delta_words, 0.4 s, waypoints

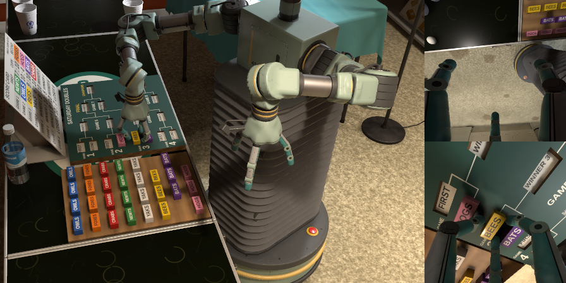R -203 1194 1490, 2 100 1, 96 -2 27, 42, tips 0 -29 147, 25 15 146, -25 15 146. L 152 885 1013, 0 100 0, -65 0 76, 142, tips 0 82 147, 71 -41 147, -71 -41 147. Base. Camera 1928, 3 63 78, 100 -5 0

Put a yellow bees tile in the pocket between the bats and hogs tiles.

R left 1 up 15 near 2 open 2t500500500i501500500m499501500 L right 0 B500500500
